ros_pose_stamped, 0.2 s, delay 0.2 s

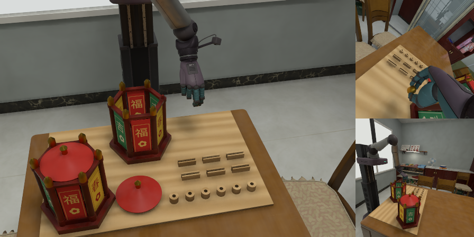R 449 142 965, 1 0 -100, 100 0 1, 15, tips 15 32 125, 24 62 126, 6 61 125, -10 41 61, -22 40 55. Base. Camera 1427 -115 1756, -74 15 -65, 19 98 0
pose: {position: {x: 0.4486, y: 0.1419, z: 0.9651}, orientation: {x: 0.708, y: 0.707, z: 0.003, w: 0.000}}
gripper: {position: 0.0149}
thumb: {thumb_x: 0.0149, thumb_y: 0.0315, thumb_z: 0.1245}
index: {index_x: 0.0240, index_y: 0.0620, index_z: 0.1258}
middle: {middle_x: 0.0062, middle_y: 0.0608, middle_z: 0.1254}
ring: {ring_x: -0.0101, ring_y: 0.0410, ring_z: 0.0612}
little: {little_x: -0.0219, little_y: 0.0404, little_z: 0.0553}
base: {forward: 0.0000, left: 0.0000, turn_left: 0.000}

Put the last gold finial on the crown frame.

pose: {position: {x: 0.4495, y: 0.0503, z: 1.0377}, orientation: {x: 0.708, y: 0.706, z: 0.001, w: 0.000}}
gripper: {position: 0.0002}
thumb: {thumb_x: 0.0151, thumb_y: 0.0357, thumb_z: 0.1235}
index: {index_x: 0.0232, index_y: 0.0602, index_z: 0.1248}
middle: {middle_x: 0.0062, middle_y: 0.0594, middle_z: 0.1251}
little: {little_x: -0.0215, little_y: 0.0404, little_z: 0.0552}
